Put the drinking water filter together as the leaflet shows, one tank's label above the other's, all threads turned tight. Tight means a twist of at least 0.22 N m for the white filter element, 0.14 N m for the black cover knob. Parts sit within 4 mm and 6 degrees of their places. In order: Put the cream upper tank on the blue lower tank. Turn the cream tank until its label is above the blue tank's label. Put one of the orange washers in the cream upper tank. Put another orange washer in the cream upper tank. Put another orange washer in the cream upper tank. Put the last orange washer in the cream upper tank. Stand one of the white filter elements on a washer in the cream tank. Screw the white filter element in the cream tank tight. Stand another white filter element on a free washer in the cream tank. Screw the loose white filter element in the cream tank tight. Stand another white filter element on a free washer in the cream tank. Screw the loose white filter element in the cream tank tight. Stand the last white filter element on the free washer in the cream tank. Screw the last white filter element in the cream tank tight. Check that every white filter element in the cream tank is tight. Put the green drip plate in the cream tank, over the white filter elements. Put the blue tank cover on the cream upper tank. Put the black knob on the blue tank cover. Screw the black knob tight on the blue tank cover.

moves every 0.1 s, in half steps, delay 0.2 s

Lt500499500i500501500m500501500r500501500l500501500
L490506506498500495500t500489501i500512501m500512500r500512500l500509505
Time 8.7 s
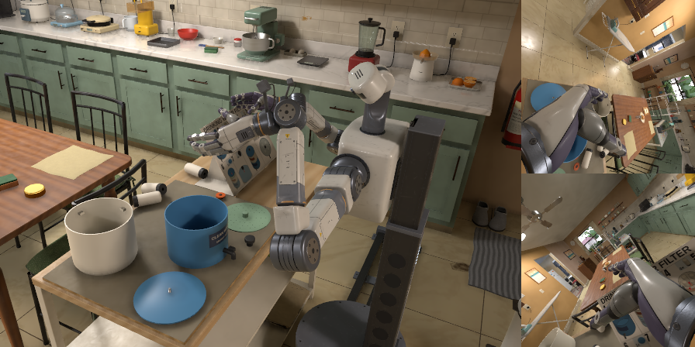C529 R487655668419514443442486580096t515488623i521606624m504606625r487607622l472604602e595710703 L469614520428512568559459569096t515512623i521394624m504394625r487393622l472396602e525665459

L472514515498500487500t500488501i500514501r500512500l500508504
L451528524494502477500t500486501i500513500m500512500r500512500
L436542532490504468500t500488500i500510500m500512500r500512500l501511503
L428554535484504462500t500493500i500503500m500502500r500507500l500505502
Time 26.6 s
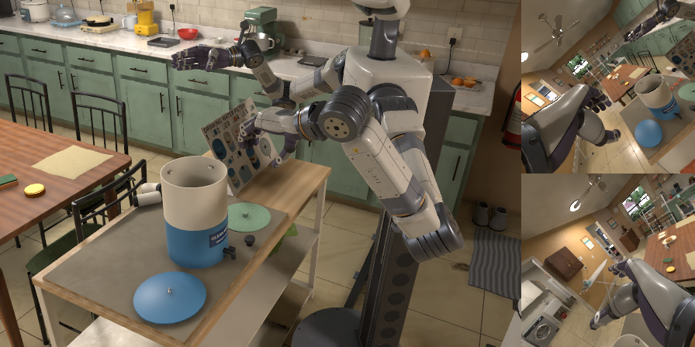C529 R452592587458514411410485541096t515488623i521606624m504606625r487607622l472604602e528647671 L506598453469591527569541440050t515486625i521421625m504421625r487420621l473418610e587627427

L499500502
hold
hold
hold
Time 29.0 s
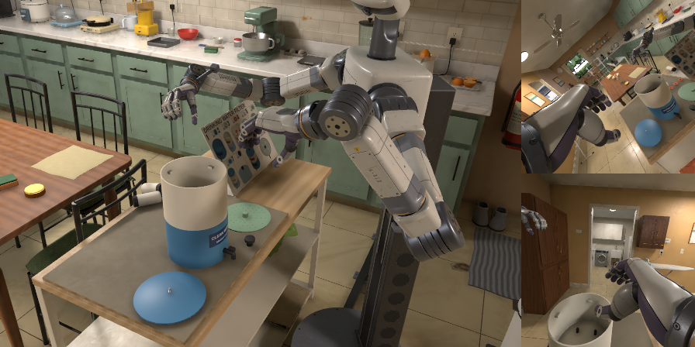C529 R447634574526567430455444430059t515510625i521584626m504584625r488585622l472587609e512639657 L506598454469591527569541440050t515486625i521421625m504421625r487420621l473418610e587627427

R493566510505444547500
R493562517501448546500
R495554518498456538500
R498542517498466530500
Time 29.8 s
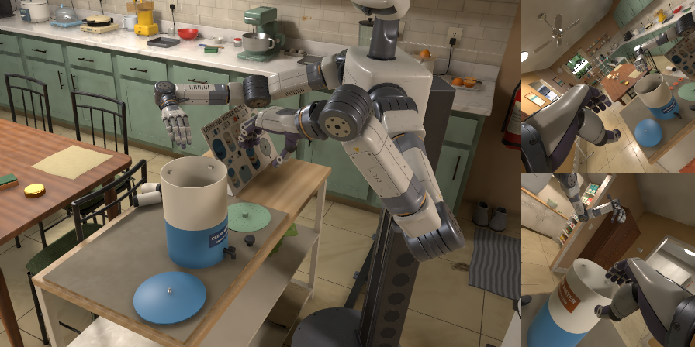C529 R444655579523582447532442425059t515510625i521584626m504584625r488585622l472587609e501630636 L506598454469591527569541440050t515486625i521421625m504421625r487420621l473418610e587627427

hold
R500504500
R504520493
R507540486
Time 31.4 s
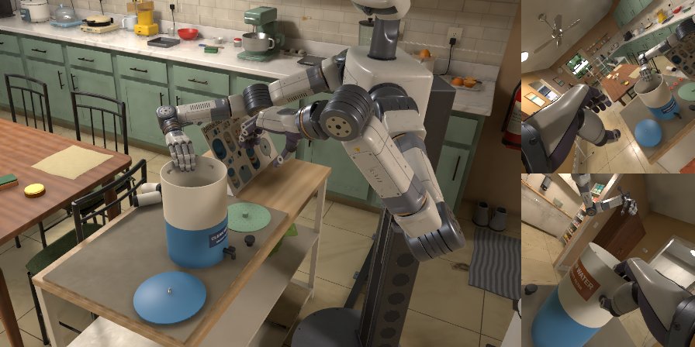C529 R448674572523582447533442425017t516535621i521565624m504569624r488570622l473578609e502636629 L506598454469591527569541440050t515486625i521421625m504421625r487420621l473418610e587627428

Rt503527487i500488497m500491498r500496500l500494501
Rt503528486m500494499r500495500l500495500
Rt503529485i500489497m500495499r500494500
Rt503529485i500488497m500496500r500495500
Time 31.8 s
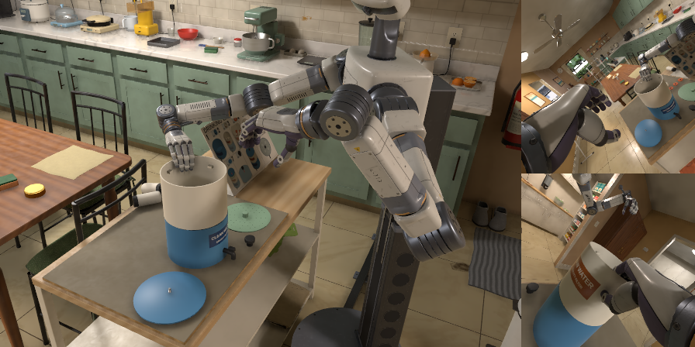C529 R447674573522583448533444424002t517539621i520557622m504557621r488564622l473578609e502636629 L506598454469591527569541440050t515486625i521421625m504421625r487420621l473418610e587627428

Rt503530484i500487496m500496499r500496500l500495500
R501492498
R502474496e501498516
R502456496495502497500t502528485i499490497l500496500
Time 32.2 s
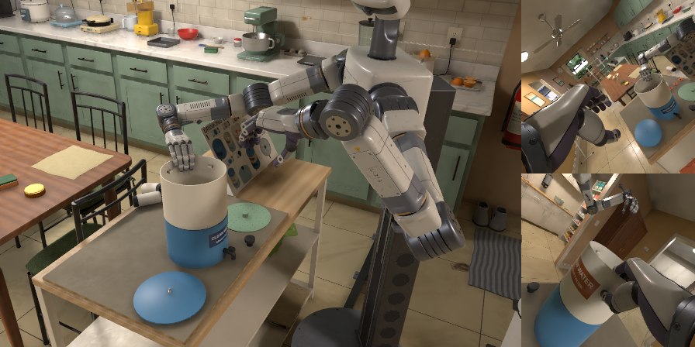C529 R447674573522583449533445424001t517540621i521556622m504554622r488558622l473576609e502636630 L506598454469591527569541440050t515486625i521421625m504421625r487420621l473418610e587627428

R504444497494504499500t502530484
R510444498494514499500t502531482i499489496m501496498l499496500
R518452496494528499500t503532482i500486495m501494498r500498500
R525458491494540499500l500496500
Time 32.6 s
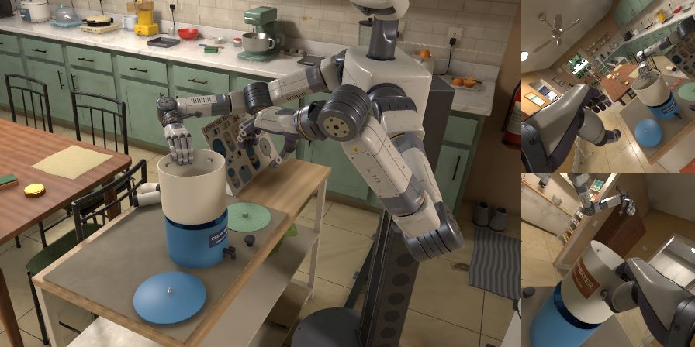C529 R448665572520583448530445422000t517540621i520556623m504554622r488557622l473574609e504637637 L506598454469591527569541440050t515486625i521421625m504421625r487420621l473418610e587627427

R533464488494548499500
R540466485496556500500t502533481i500486495m500493497r500498500e574544592
R543472482496560500500r501494497l500497500e574532588
R547478479495560502500e569520579
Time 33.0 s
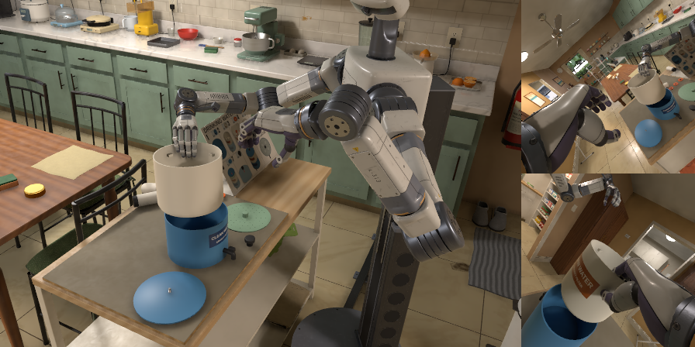C529 R452659570506583445508445417000t517540622i521555623m505554623r488556622l473572609e513645650 L505598454469591527569541440050t515486625i521421625m504421625r487420621l473418610e587627427

R547484479493556501500e560510567
R544488480495554502500t502534480m501493496r500497499e548502554
R541494481495548502500e540510532
R541496481494542503500e545542501
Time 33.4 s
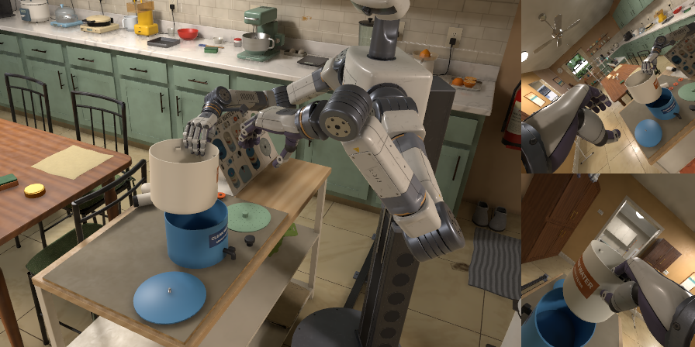C529 R461656566481584449470445422000t518540622i522554623m504553623r488554621l473570609e528649669 L506598454469591527569541440050t515486625i521421625m504421625r487420621l473418610e587627427

R542500479494540503500e554574470
R543504477494546503500e564596441
R545508478496552503500
R547512479496556503500
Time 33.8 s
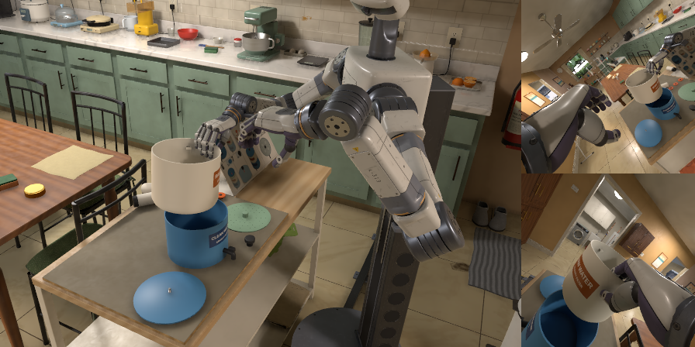C529 R467657563468583455452444433000t518540622i522554623m505553623r488554621l473570609e535656668 L506598454469591527569541440050t515486625i521421625m504421625r487420621l473418610e587627427

R547516479498554504500
R541516481497546505500
R533514484500534504500
R521508490500518504500
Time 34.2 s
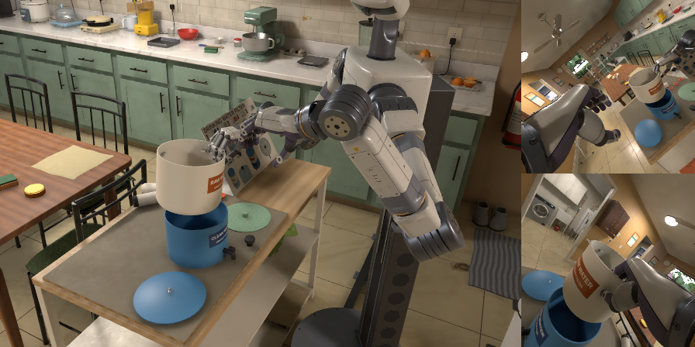C529 R476660559454583469430444455000t518540622i522554623m505552622r488554621l473570609e550676649 L506598454469591527569541440050t515486625i521421625m504421625r487420621l473418610e587627427

R508500497500506504500t501535480m499493496l501499500
hold
R500496500497500505500
hold
